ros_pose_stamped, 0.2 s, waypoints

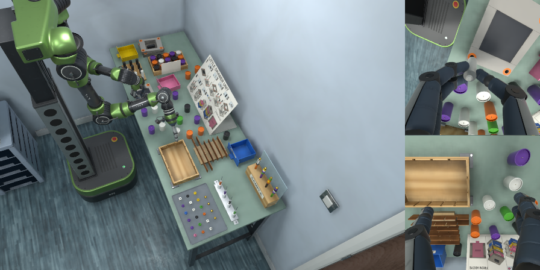R 458 -385 179, 0 1 -100, -9 100 1, 126, tips 0 -75 146, 12 74 147, -12 74 147. L 379 -31 104, -1 0 -100, 94 33 -1, 9, tips 0 12 144, 12 -14 146, -12 -13 146. Base. Camera 140 -1304 1669, 27 46 -84, 91 -40 7
right_pose: {position: {x: 0.4581, y: -0.3850, z: 0.1785}, orientation: {x: 0.043, y: -0.999, z: -0.003, w: 0.000}}
right_gripper: {position: 0.1261}
right_thumb: {thumb_x: 0.0000, thumb_y: -0.0749, thumb_z: 0.1456}
right_index: {index_x: 0.0115, index_y: 0.0737, index_z: 0.1467}
right_middle: {middle_x: -0.0115, middle_y: 0.0737, middle_z: 0.1467}
left_pose: {position: {x: 0.3791, y: -0.0308, z: 0.1037}, orientation: {x: -0.577, y: -0.817, z: 0.004, w: 0.004}}
left_gripper: {position: 0.0087}
left_thumb: {thumb_x: 0.0000, thumb_y: 0.0122, thumb_z: 0.1443}
left_index: {index_x: 0.0115, index_y: -0.0137, index_z: 0.1462}
left_middle: {middle_x: -0.0115, middle_y: -0.0133, middle_z: 0.1460}
base: {forward: 0.0000, left: 0.0000, turn_left: 0.000}

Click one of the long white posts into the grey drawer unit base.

right_pose: {position: {x: 0.4582, y: -0.3848, z: 0.1787}, orientation: {x: 0.043, y: -0.999, z: -0.002, w: 0.001}}
right_index: {index_x: 0.0115, index_y: 0.0736, index_z: 0.1468}
right_middle: {middle_x: -0.0115, middle_y: 0.0736, middle_z: 0.1468}
left_pose: {position: {x: 0.3793, y: -0.0293, z: 0.0936}, orientation: {x: -0.575, y: -0.818, z: 0.016, w: 0.015}}
left_gripper: {position: 0.0000}
left_thumb: {thumb_x: 0.0000, thumb_y: -0.0049, thumb_z: 0.1362}
left_index: {index_x: 0.0115, index_y: 0.0042, index_z: 0.1383}
left_middle: {middle_x: -0.0115, middle_y: 0.0018, middle_z: 0.1397}
